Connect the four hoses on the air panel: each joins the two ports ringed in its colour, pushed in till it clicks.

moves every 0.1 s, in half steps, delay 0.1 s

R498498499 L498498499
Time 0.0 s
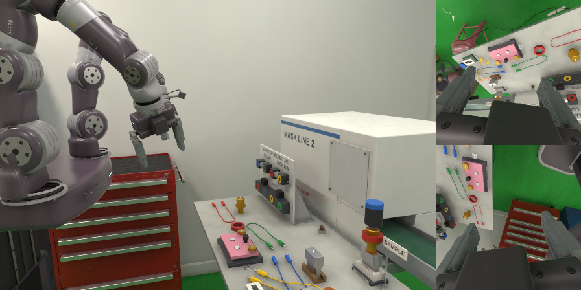C511 R461546443510591539416529454094e400453414 L453552541529593477541510591094e399454518

B504499502
B513498505
B526497511
L510502498 B540495516
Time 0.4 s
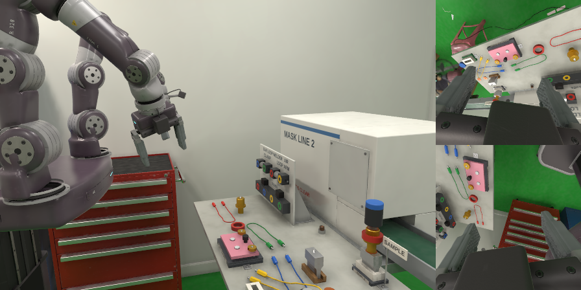C511 R463546444510591539416529454094e403453414 L454552541530593477540509591094e400454518

R516504499 B550494520
B557493523
B561493525
B562493525
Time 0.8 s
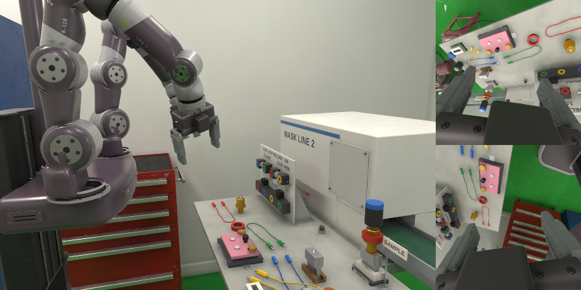C511 R488546448507591540419529448094e425453415 L473552545531593479534510593094e417454519

B558493523
B551494521
B542495517
B531496513
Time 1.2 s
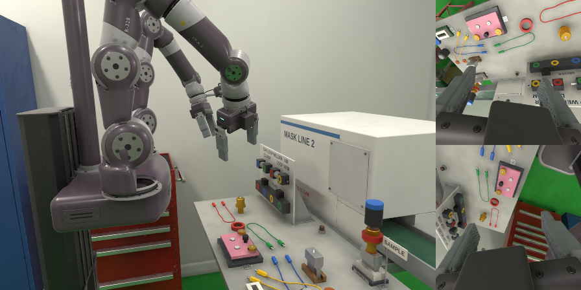C511 R510546454504591540422528444094e452453417 L489552550532593481529510595094e437454520

B518498507
hold
hold
hold
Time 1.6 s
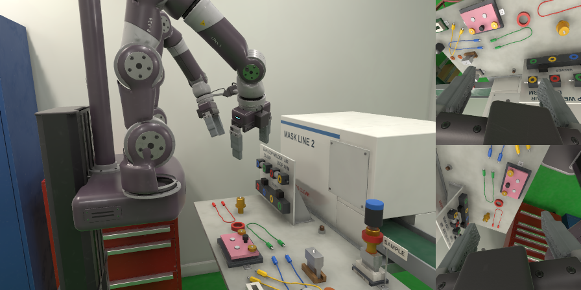C511 R519546457503591540424529442094e461453419 L495552552532593482526510596094e444454521

hold
hold
hold
hold
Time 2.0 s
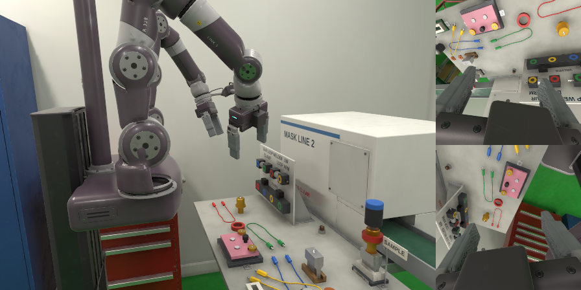C511 R518546457504591540424529442094e462453419 L495552552532593482527510596094e444454521

hold
hold
hold
R513508487492494495500 L495502508504504501500
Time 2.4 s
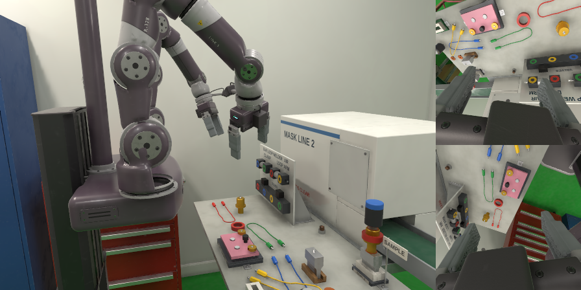C511 R518546457504591540424529442094e462453419 L495552552532593482526510596094e444454521

R532518473483488489493 L491506518511508502493
R552528457474480481500 L487508527515514503500
R569534445467474474493 L484510532518518505493
R586536442463466469500 L477514542524522506500
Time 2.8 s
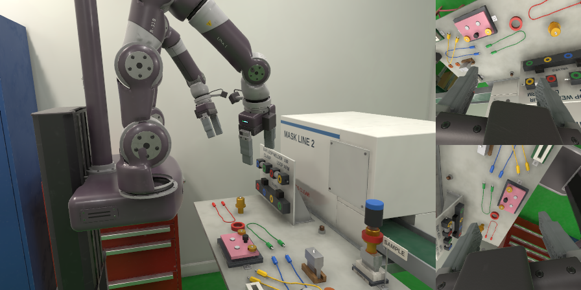C511 R526551451509596528434527430080e466453420 L493553557530594487534503594080e445454522

R597532444460460466493 L474516550529524507493
R601528452461456465500 L472518558531528508500
R602524464464452464493 L470518560529530510493
R601520478467448466500 L470518560529532510500
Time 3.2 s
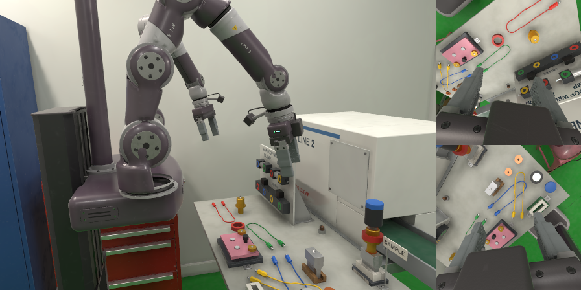C511 R546557440526596507463517409066e478456423 L487557567524597500551487585066e445455524

R598518490471446467493 L470518560531532511493
R590518502473444468500 L472518558531534511500
R582520513476442470493 L475518556528534511493
R575522525479438474500 L477518554528534511500
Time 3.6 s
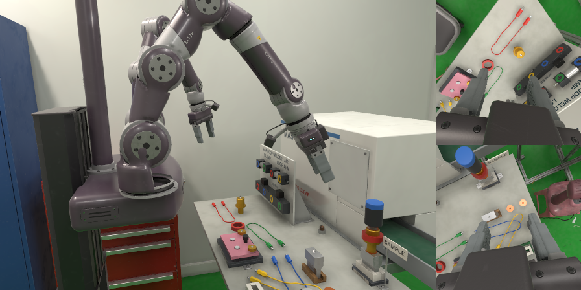C511 R566562438546589501503500400052e490461426 L482561580518597516571476566052e447456528

R566524534482436476493 L478518552528534511493
R554528542484436480500 L481518547526536512500
R542532549486436481493 L484520547526536512493
R528538552488434485500 L486522543526536512500
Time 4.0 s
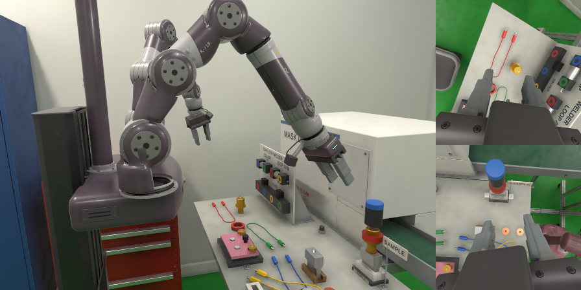C511 R579569446555582513546483413038e501468428 L478566591516594529587473541038e448458534

R514544555490432489496 L486522539524538511496
R497552555493432493500 L489522536524538511500
R484556554495432497500e528524504 L491524532522538510500e497532515
R468560548496430499500e546544504 L494526527523538508500e492540504
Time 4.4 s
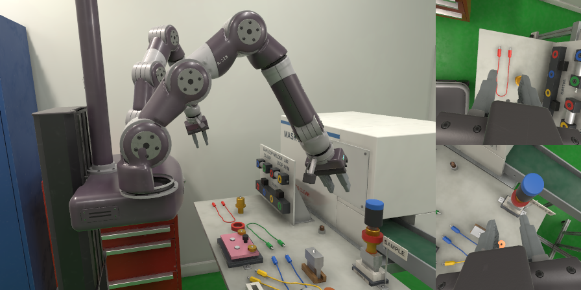C511 R582577457551580530576474440034e511476430 L477570598517591539596475515034e450461540

R455566542496430502500e544546505 L497526522522540507500e492542502
R444568535497430505500e543550504 L502526516522540507500e495538508
R432574527496430509500e537554505 L504530512520540506500e497536515
R421578515497432512500e536558504 L507530507521540504500
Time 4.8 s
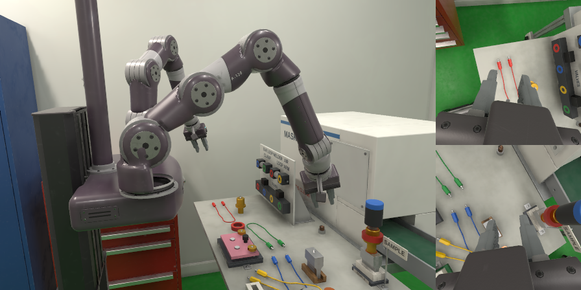C511 R573593467526583549596474492034e520485431 L477578604526584547596482480034e449469542

R413580505497434515500 L511532502521542504500
R409578493496436517500 L512530496519540503500
R407578482495438518500 L513528492519538500500
R409578474497444519500 L514526485520538499500
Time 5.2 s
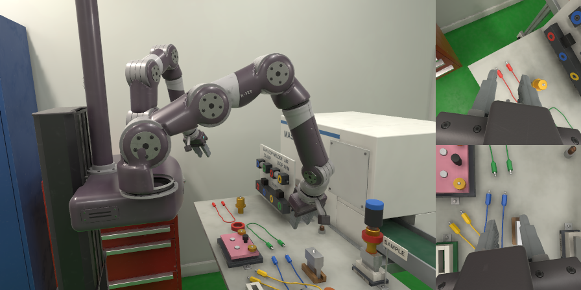C511 R555610468493586550591485538034e527498432 L480585604538578549586490450034e448476546

R414576470497450519500 L517522482521536497500
R425574472496460517500 L517522478519534496500
R439568477497470512513 L516522475518532495500
R458556487497482508500 L511520479513524494500
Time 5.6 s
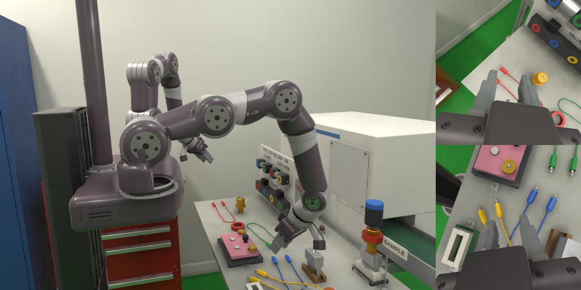C511 R540625463468585542576497565034e532513433 L483589601550572549572497431034e447483550

R474540495498490503500 L505514484508514496500
R488520500 L503506492504508498500
hold
hold
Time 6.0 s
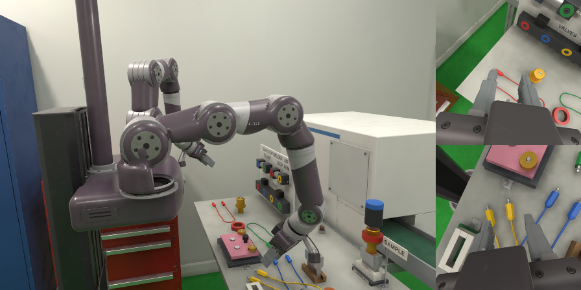C511 R534635462461584538570500572047e533521435 L485593598558567546562500422034e447488553

R499498497
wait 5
R498498496 L498496496
hold
hold
L497498498
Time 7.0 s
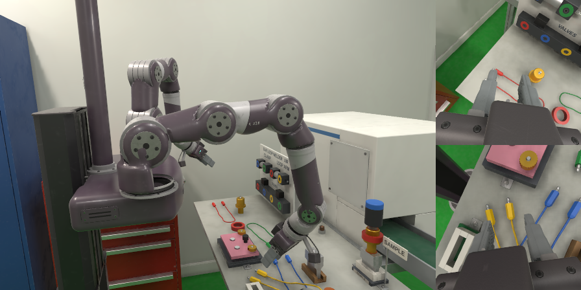C511 R534634462461584538570500572047e533521435 L485593598558567546562500422034e447488553

R498498499
R498500499500500500487
R496508502
R494520506502502501500
R489534510
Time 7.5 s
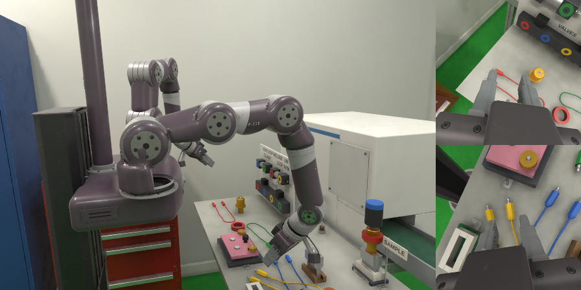C511 R534635462461584538570500572034e533522435 L485593598558567546562500422034e447488553

R485542512
R486540515
R484536513
R486528510
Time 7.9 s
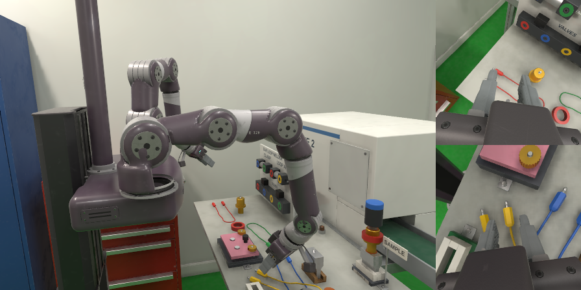C511 R531643465461583538570501571034e533529437 L485593598558567546562500422034e447488553

R492518504
R496512502
R496508499501500498466
R496504499
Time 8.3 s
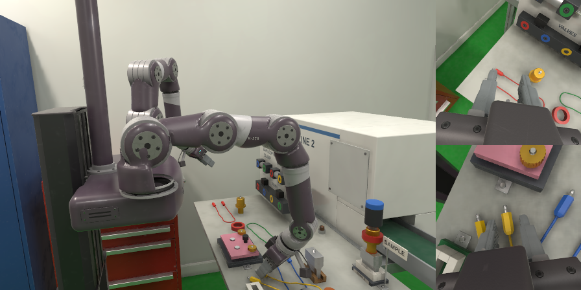C511 R530648467461584538570500571034e533534439 L485593598558567546562500422034e447488553

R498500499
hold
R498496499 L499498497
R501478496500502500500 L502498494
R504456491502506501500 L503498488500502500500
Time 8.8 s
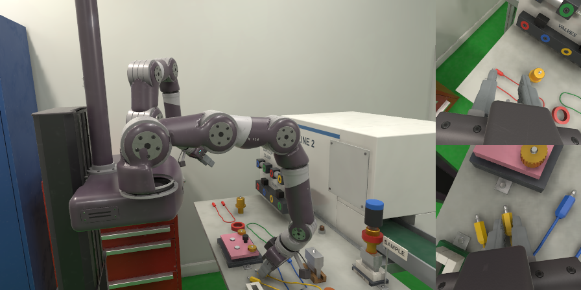C511 R529649467461584539570500571014e533534439 L485593598558567546562500422034e447488553

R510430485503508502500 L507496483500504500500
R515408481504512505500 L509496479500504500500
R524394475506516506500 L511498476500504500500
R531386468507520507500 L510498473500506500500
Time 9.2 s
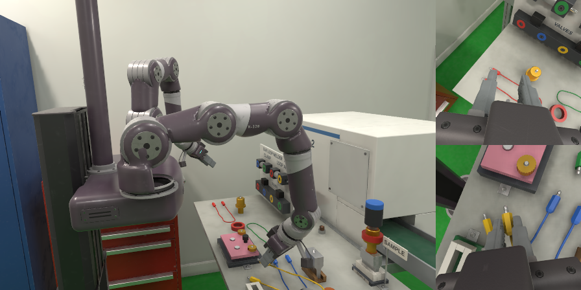C511 R532635464463583542575499567016e533522435 L487593596559567545561500421034e448487552

R540386461507524507500 L514498468500508500500
R544390455509526508500 L516498465500506500500
R550396449512530508500 L518498462500506500500
R555400445512532508500 L519498460501508498500
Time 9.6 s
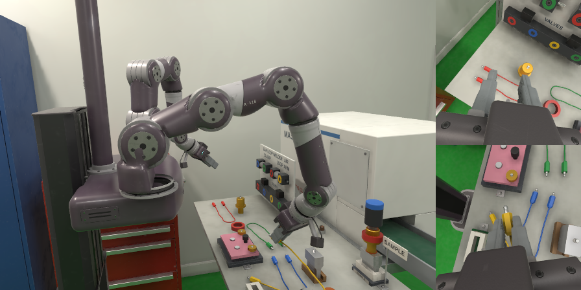C511 R539612457468579553585499553014e530504424 L490593590561567542557500418034e450487550

R557402442512534508500 L520498458501508498500
R557402442513536506500 L520498458500506500500
R558400445514536504500 L519498460500506500500
R555396450514536504500 L519498460500508500500
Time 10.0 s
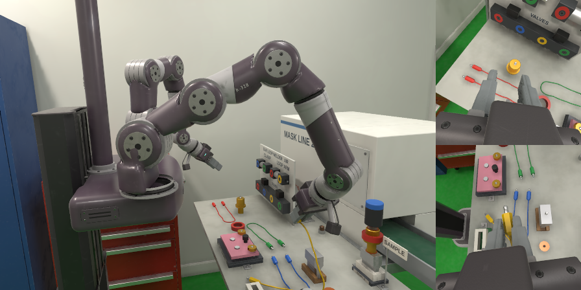C511 R551592445479572566595500530014e525492411 L495593581563567540553500415034e453486546

R550390456515534503500 L520500458500508500500
R546384463513532502500 L522500459500506500500
R542378473514532500500 L521498461500506500500
R536376481514530500500 L517498463498508499500
